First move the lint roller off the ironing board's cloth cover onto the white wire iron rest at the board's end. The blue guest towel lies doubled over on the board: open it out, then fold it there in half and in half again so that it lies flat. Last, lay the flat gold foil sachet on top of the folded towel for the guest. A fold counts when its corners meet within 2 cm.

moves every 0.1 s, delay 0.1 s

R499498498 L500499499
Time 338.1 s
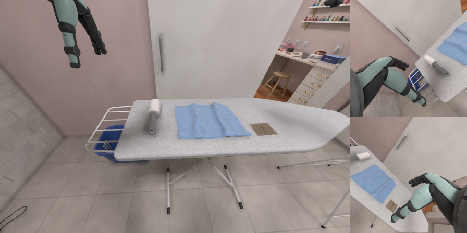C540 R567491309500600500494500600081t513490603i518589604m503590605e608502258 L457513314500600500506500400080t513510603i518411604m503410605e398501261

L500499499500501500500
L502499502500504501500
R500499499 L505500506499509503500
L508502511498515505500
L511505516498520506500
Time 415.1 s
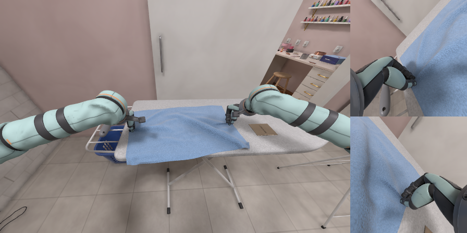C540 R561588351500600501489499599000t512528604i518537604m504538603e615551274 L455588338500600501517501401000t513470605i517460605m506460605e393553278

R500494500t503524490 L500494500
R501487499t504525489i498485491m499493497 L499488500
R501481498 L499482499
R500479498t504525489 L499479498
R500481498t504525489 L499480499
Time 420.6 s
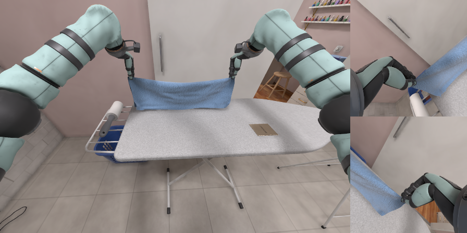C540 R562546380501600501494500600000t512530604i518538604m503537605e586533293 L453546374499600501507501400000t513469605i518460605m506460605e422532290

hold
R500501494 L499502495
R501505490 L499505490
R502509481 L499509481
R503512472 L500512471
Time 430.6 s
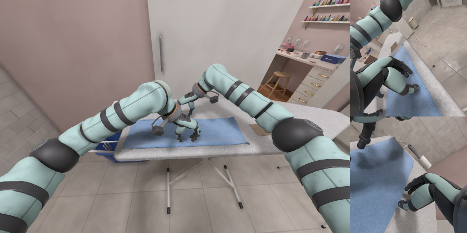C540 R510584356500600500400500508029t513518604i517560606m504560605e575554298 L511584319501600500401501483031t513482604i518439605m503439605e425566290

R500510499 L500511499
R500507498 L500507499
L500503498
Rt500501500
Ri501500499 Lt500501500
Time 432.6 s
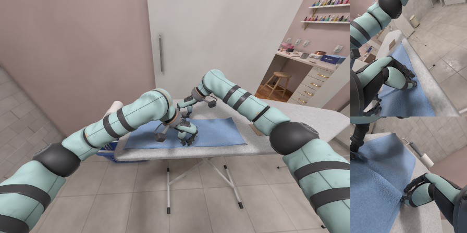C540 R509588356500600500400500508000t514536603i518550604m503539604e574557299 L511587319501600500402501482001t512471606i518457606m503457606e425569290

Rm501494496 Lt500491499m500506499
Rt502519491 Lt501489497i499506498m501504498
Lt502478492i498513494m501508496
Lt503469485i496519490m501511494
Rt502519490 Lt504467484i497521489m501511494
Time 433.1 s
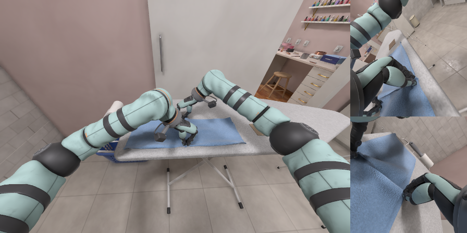C540 R510588356499600500400499508000t514539602i518549604m506537603e575557298 L511587319501600500402501482000t512469606i516458605m503459606e425569290

hold
R500497499m499495497 L500498499
R500493499 L500494499
R500486498 L500487499
R500479498 L500480498
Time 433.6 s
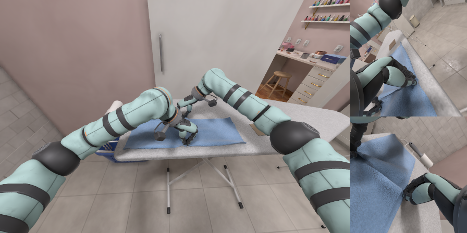C540 R510586356499600500400499508000t514539602i518550604m506537603e574556298 L511586319501600500402501482000t513469606i518459605m504459606e425568289

R500477498 L500477498
R499478498i499486494 L499478499
R499484498 L499484499e504494502
R499489499 L500490499
hold
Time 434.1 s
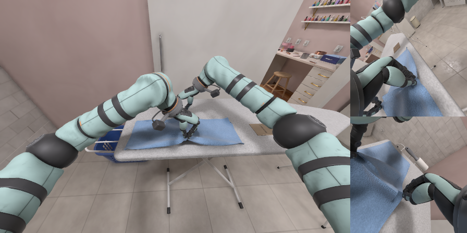C540 R509576356500600500400500508000t515540602i519550605m506537603e574550299 L511576319501600500402501482000t513469606i519459605m504460606e426561291

hold
hold
hold
R499494498 L499493499
R499487498 L498487499
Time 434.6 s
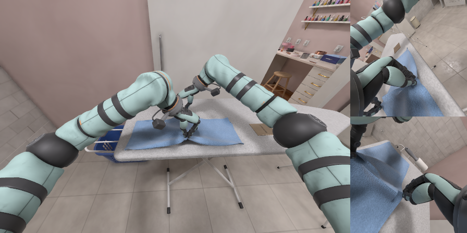C540 R509575356500600500400500508000t515540602i519550605m506537603e573550299 L511575319501600500402501482000t513469606i519459605m504460606e426561291

R498477499 L497478499
R496468499 L497468498
R495460498 L496460498500500501500
R495456498501501499500 L494456499
R492455498502501500500 L492455499
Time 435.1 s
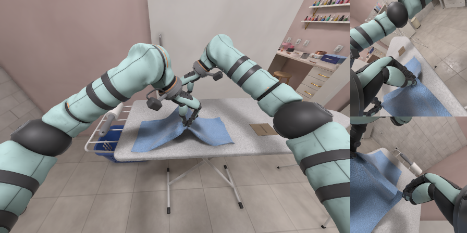C540 R508557356500600500400500508000t515540602i519550605m506537603e568539299 L509557319500600500402500482000t513469606i519459605m504460606e426547292

R488456498503501501500 L490456498
R484458498505503502500e484474495 L485457498
R481460496507504504500 L481459498
R478464496508504505500 L477464498
R474469496507504505500 L474470498
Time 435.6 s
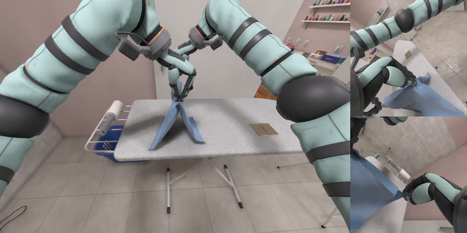C540 R500537355496600509401495512000t515540602i519550605m506537603e562527297 L501537319500600500402500482000t513469606i519459605m504460606e425534291

R469477496506504504500 L470477497
R467485496506503504500 L467484497
R468490496505502504500 L468490497
R472493496504502504500 L473493497
R481496496 L481495498
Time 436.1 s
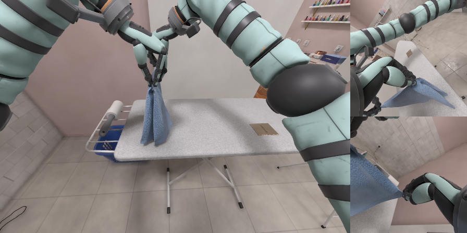C540 R481527354489597520403485518000t515540602i519550605m506537603e552522296 L484527318500600500402500482000t513469606i519460605m504460606e413528285

R490497497501500502500 L489497498
R496498498501500502500
L500498499
hold
hold
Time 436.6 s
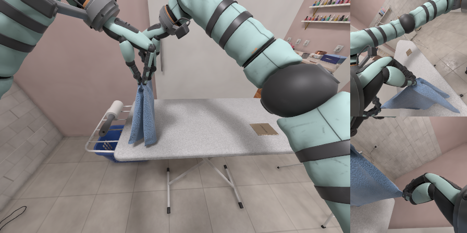C540 R478527354487597521403483518000t515540602i519550605m506537603e551522296 L480527318500600500402500482000t513469606i519460605m504460606e410528284

hold
hold
L501499498
R502499498 L502499498
hold
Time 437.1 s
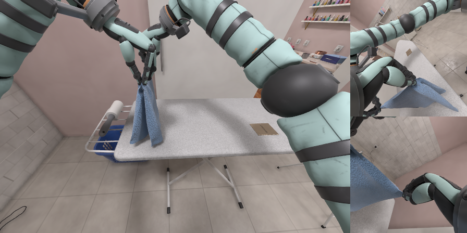C540 R478527354487597521403483518000t515540602i519550605m506537603e551522296 L480527318500600500402500482000t513469606i519460605m504460606e410528284

hold
hold
hold
hold
hold
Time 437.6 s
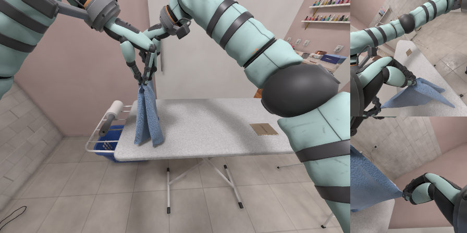C540 R478527354487597521403483518000t515540602i519550605m506537603e551522296 L481527318500600500402500482000t513468606i519460605m504460606e410528284

hold
hold
hold
hold
hold
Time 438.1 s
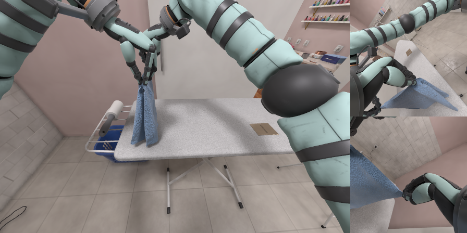C540 R478527354487597521403483518000t515540602i519550605m506537603e551522296 L481527318500600500402500482000t513468606i519460605m504460606e410528284

hold
hold
hold
hold
hold
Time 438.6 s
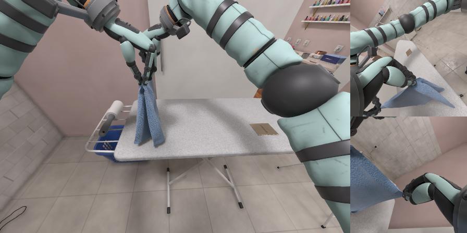C540 R478527354487597521403483518000t515540602i519550605m506537603e551522296 L481527318500600500402500482000t513468606i519460605m504460606e410528284

hold
hold
hold
hold
hold
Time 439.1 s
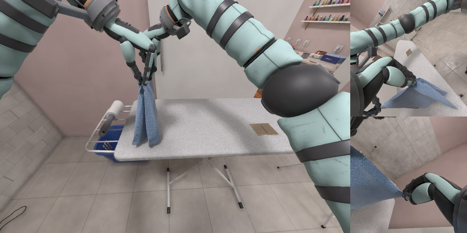C540 R478527354487597521403483518000t515540602i519550605m506537603e551522296 L481527318500600500402500482000t513468606i519460605m504460606e410528284

hold
hold
hold
hold
hold
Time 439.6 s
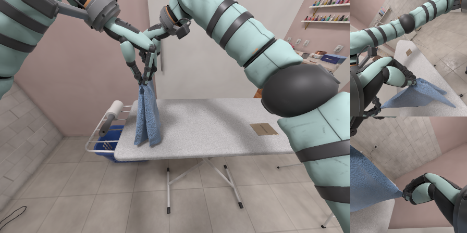C540 R478527354487597521403483518000t515540602i519550605m506537603e551522296 L481527318500600500402500482000t513468606i519460605m504460606e410528284

hold
hold
hold
hold
hold
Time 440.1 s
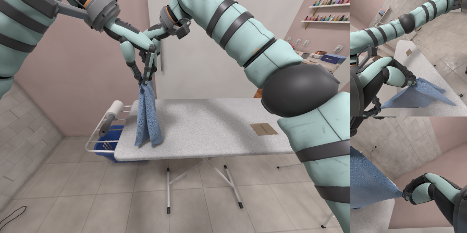C540 R478527354487597521403483518000t515540602i519550605m506537603e551522296 L481527318500600500402500482000t512468606i519460605m504460606e410528284

hold
hold
hold
hold
hold
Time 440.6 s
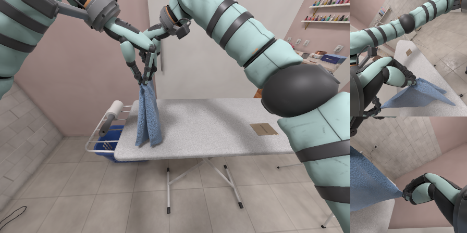C540 R478527354487597521403483518000t515540602i519550605m506537603e551522296 L481527318500600500402500482000t512468606i519460605m504460606e410528284

hold
hold
hold
hold
hold
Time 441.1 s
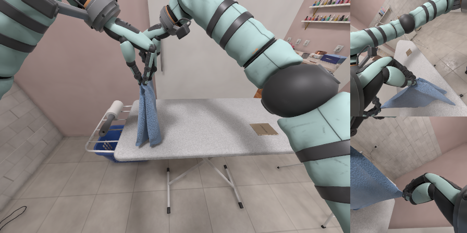C540 R478527354487597521403483518000t515540602i519550605m506537603e551522296 L481527318500600500402500482000t512468606i519460605m504460606e410528284

hold
hold
hold
hold
hold
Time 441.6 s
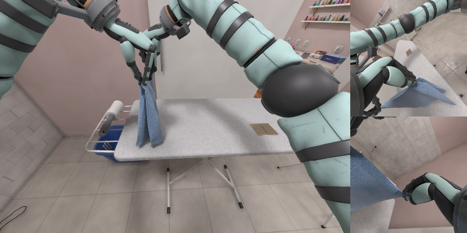C540 R478527354487597521403483518000t515540602i519550605m506537603e551522296 L481527318500600500402500482000t512468606i519460605m504460606e410528284

hold
hold
hold
hold
hold
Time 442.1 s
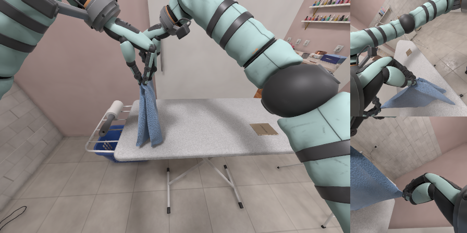C540 R478527354487597521403483518000t515540602i519550605m506537603e551522296 L481527318500600500402500482000t512468606i519460605m504460606e410528284

hold
R504502498499500499500 L504501499e504506503
R509505499498499498500 L508505499e507508505
R517509500497498497500 L517510500e511509507
R526513500496498496500 L526513500e518510510
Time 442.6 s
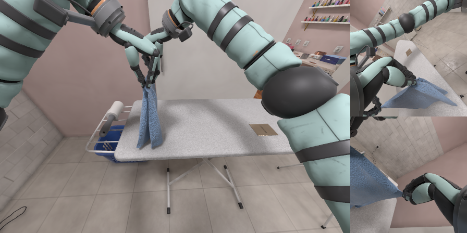C540 R482530355489598518402486517000t515540602i519550605m506537603e553524297 L484530318500600500402500482000t512468606i519460605m504460606e413531286

R536514501495497496500 L536514501
R543513502494496495500 L543513502
R546513502494497495500 L546514501
R545514501494497496500 L546515500
R543518501495497497500 L544518501
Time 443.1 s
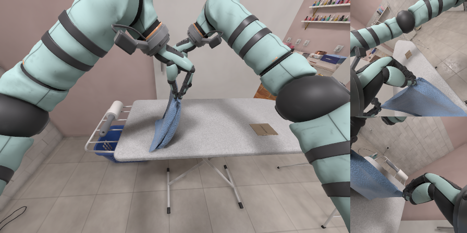C540 R504539356496600508401496512000t515540602i519550605m506537603e564528297 L507539319499600500402499482000t512468606i519460605m504460606e429534291

R541523501496498497500 L541523501
R539527501497499498500 L539527501
R538529501497499498500e523516498 L538530501
R537530501e522515498 L537531501
R536530501498499499500 L536531501
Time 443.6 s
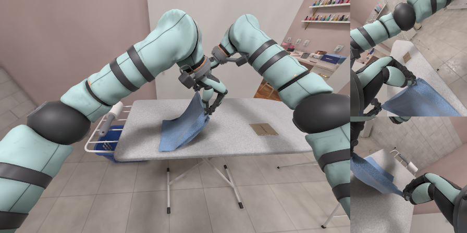C540 R524553357500600502400499509000t515540602i519550605m506537603e576535297 L527552320499600500402499483000t512468606i519460605m504460606e442540293

R535531500 L534532501
R533533500499499499500 L533534501
R532534501 L532535501
R531533501 L531534501
R529530500 L529531500
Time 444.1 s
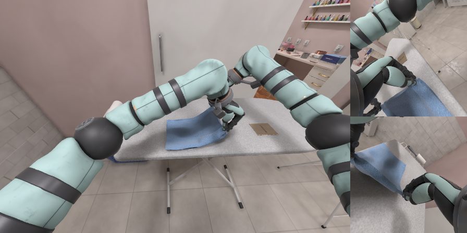C540 R543571358500600500400500508000t515540602i519550605m506537603e588546293 L546571322499600500402499482000t512468606i519460605m504460606e458549291

R526526500 L526527500
R521520499 L520521500
R515515499 L515515500
R509508499 L509509500e512498494
R505504499 L504505499e507495497
